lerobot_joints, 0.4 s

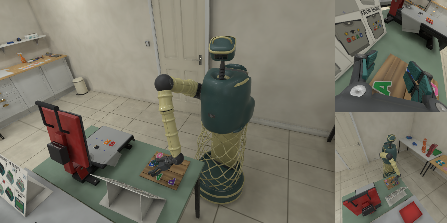R joints 124 -5 21 108 -91 -67 -26, 734 -174 112, 34 -73 -59, -88 -47 7, 78. Torso joints 630. Base. Camera 1267 528 1149, -61 -57 -55, -62 78 -11
{"j1.pos": 124.5, "j2.pos": -4.8, "j3.pos": 21.2, "j4.pos": 108.4, "j5.pos": -90.6, "j6.pos": -66.9, "j7.pos": -25.8, "grip.pos": 70, "t1.pos": 630.2, "forward.pos": 0.0, "left.pos": 0.0, "turn_left.pos": 0.0}

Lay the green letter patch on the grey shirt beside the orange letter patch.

{"j1.pos": 123.0, "j2.pos": -7.2, "j3.pos": 23.3, "j4.pos": 106.7, "j5.pos": -88.1, "j6.pos": -68.6, "j7.pos": -26.0, "grip.pos": 70, "t1.pos": 628.9, "forward.pos": 0.0, "left.pos": 0.0, "turn_left.pos": 0.0}
